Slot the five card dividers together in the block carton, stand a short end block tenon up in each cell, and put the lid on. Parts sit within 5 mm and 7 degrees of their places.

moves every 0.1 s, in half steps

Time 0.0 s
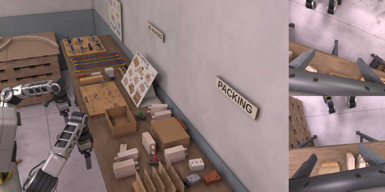C532 R426724476500600500453500589110e407685408 L386727552500600500453500588110e318694563

hold
R500498500 L500498500
R500490500e500490500 L500490500e500490500
R500480500e500480500 L500480500e500480500
R500472500e500470500 L500472500e500470500
R500464500e500464500 L500464500e500464500
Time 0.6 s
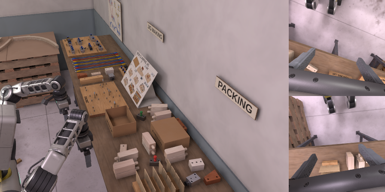C532 R426720476500600500453500588110e407681408 L386723552500600500453500588110e318691563

R500456500e500460502 L500456500e500458498
R500448500e500458504 L500448500e502456496
R500450500e500458502 L500450500e502456498
R500458500e500458500 L500458500e500458500
R500462500e500458500 L500462500e500460500
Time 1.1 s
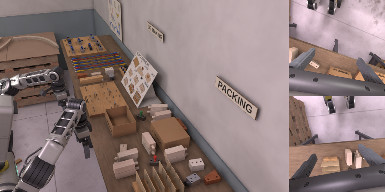C532 R426707476500600500453500588110e407670409 L386711552500600500453500588110e319679562

R500460500e500460500 L500460500e500460500
R500462500e500460500 L500460500e500460500
R500460500e500460500 L500460500e500460500
R500460500e500460500 L500462500e500460500
R500462500e500460500 L500462500e500460500
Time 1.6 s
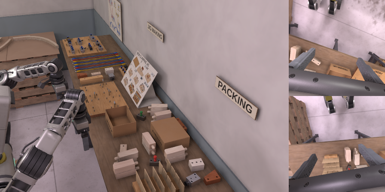C532 R426696476500600500453500588110e407659409 L386700552500600500453500588110e319668562

R500460500e500460500 L500458500e500460500
R500460500e500460500 L500460500e500460500
R500462500e500460500 L500462500e500460500
R500460500e500460500 L500460500e500460500
R500460500e500460500 L500460500e500460500
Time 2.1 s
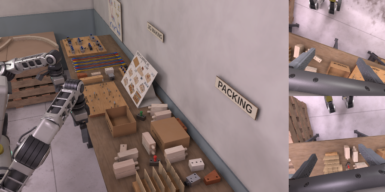C532 R426685476500600500453500588110e407648409 L386689552500600500453500588110e318657562

R500462500e500460500 L500462500e500462502
R500462500e500460500 L500462500e500460502
R500460500e500460500 L500460500e500460500
R500460500e500460500 L500460500e500460500
R500460500e500460500 L500460500e500460500
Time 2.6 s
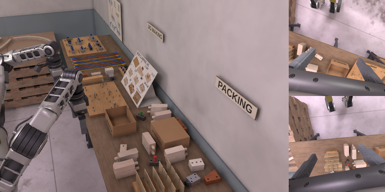C532 R426674476500600500453500588110e407637409 L386678552500600500453500588110e319646563

R500460500e500460500 L500460500e500460500
R500460500e500460500 L500460500e500460500
R500460500e500460500 L500460500e500460500
R500462500e502460500 L500462500e500460500
R500466500e502460498 L500468500e498462502
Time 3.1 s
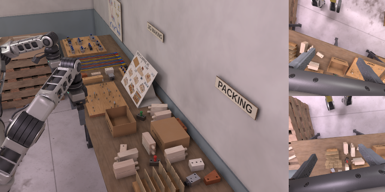C532 R426663476500600500453500588110e407626409 L386667552500600500453500588110e319635563

R500476500e502464496 L500476500e498466504
R500486500e502478498 L500484500e500480504
Le500494500
hold
hold
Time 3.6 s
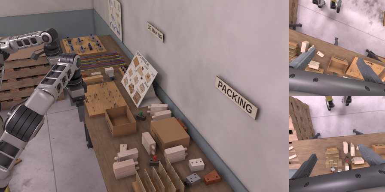C532 R426660476500600500453500589110e407621408 L386664552500600500453500588110e318631563

hold
R500498500
hold
L502500502
L504500506504496496500
L507502512508492492500
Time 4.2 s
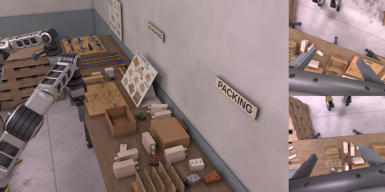C532 R426660476500600500453500588110e407621408 L387664553502600502451499587110e318631563

L509502519511490489500
L515502525513486487500
L518502531517482483500
L522498537521480477500
L524494543523480473500
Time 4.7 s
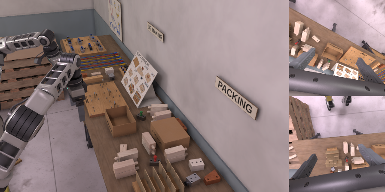C532 R426660476500600500453500588110e407621408 L391664561516597519438495578110e314630563

L526490547524480469500
L529484550526480463500e476508509
L531476548528482459500
L534466546528484455500
L534458542527488449500
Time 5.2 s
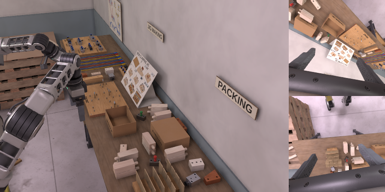C532 R426660476500600500453500588110e407621408 L400658574544577546425503566110e308632564

L532448534527492445500
L531440522527498445500e464508502
L532434506525506443500e464508500
L528428494529516445500e464514504
L521424487537526452500e462520506
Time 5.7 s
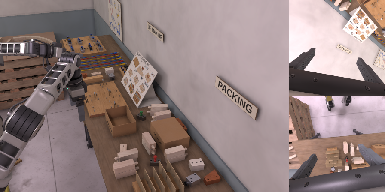C532 R426660476500600500453500588110e407621408 L408640577576532556436522574110e299635565

L513420479544532460500e462524508
L500420492560534471500e457536512
L489426513577532482500e453548518
L479440519591526491500e455558522
L474458509598522495500e461564522
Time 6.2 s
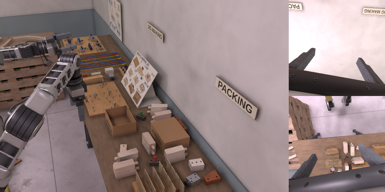C532 R426660476500600500453500588110e407621408 L406622577593485535463474589110e287645569

L474480495602518497500e467570520
L479502481604516500500e473572521
L484524467604516500500e481572519
L486544457604516500500
L491564449604516502500
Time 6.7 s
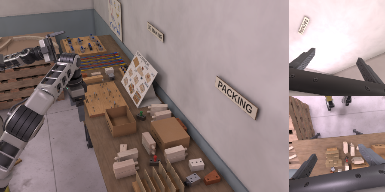C532 R426660476500600500453500588110e407621408 L401627570595470495473410533110e280665574

L495580444602518501500
L499596438600520499500
L501606436598522499500
Re502500500 L501616438596524499500e519558511
L499618440592526497500e527564511
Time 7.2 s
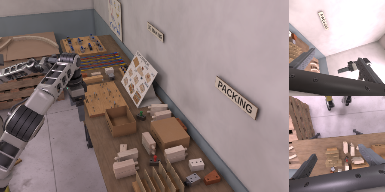C532 R426660476500600500453500588110e407621408 L401654553590492456470417453110e283682578

L501620442590530495500e531558512
L499624450584532496500e530548508
L496616458578532498500
L496610464572532498500
L496600470568532498500
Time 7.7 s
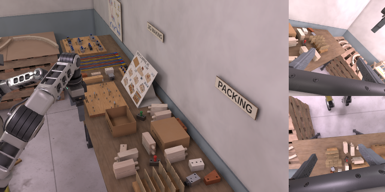C532 R426660476500600500453500588110e408621408 L400686541574530439447469421110e292695580

L495594476558532499500
L495592478546532504500
L493586478538530508500
L493576480532528510500
L491564483526524509500
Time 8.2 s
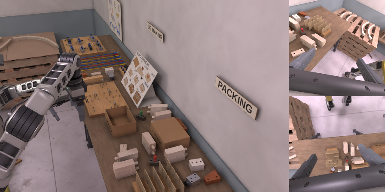C532 R426660476500600500453500588110e408621408 L399709535554557438427495432110e302703580

L493552488522520507500
L492540492518518505500
L494528494514514505500
L496518496508508504500
L498508498504504502500
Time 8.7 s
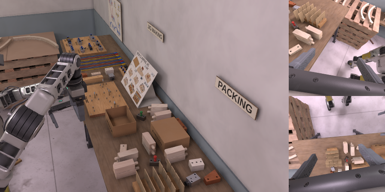C532 R426660476500600500453500588110e408621408 L397717533543567439419500442110e307705580

hold
hold
hold
B500500505
B500500515
L500500500 B500500527
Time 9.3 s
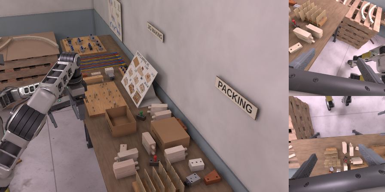C532 R426660479500600500451500587110e408621410 L395717535545567441420500440110e305705580

B500500539
L498500502 B500500549
R500500502 B500500558
B500500565
R498500502 B500500571
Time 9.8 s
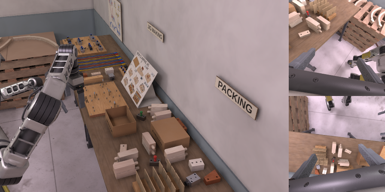C532 R419660499500600500434500575110e415621426 L376717547556567451434500425110e281705573

B500500575
B500500577
B500500578
B500500577
B500500574
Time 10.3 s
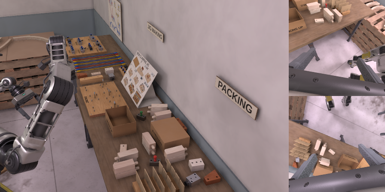C532 R402660523500600500415500553110e420621453 L348717557568567469459500409110e249705554

B500500568
B500500562
B500500554
B500500545
B500500534
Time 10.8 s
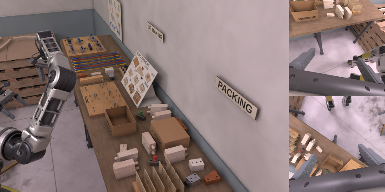C532 R386660537500600500406500534110e418621473 L326717559573567484479500402110e229705535

R502500498 L502500500 B500500522
B500500511
L504500500 B504500505
R502500500 L502500500 B512500509
B523500517
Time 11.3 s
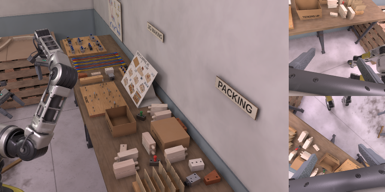C532 R383660542500600500405500530110e418621479 L322717562573567488483500401110e226705531

B534501526
B543502534
L498502502 B551502541
B558502546
B563502549
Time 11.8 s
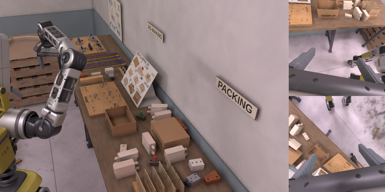C532 R377660575500600500401500516110e420621515 L313717585574567498498500400110e222705540

R498500504 B566503552
B567504553
B566504553
B564503550
B560502547
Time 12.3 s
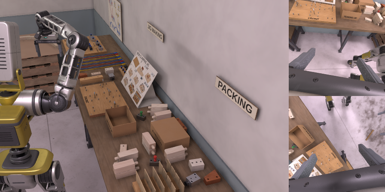C532 R360660617500600500400500496110e414621566 L296717615573567513517500401110e215705553

B554502543
R500500498 B547502537
B538502530
B528501522
L502498498 B517500514
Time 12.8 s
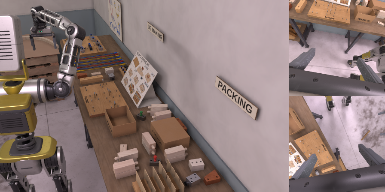C532 R346660641500600500401500484110e404621600 L282718631571567521528500404110e209705561

R504498496 B507500505
B502500496
B502500486
R500500500 B505499477
L502502504 B508499467
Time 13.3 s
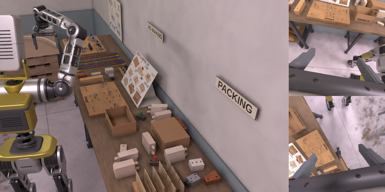C532 R350660642500600500401500489110e406621600 L286717635572567518524500403110e209705567

B510500458
R502500500 L502500500 B512500450
B514499443
B515499436
B516499430
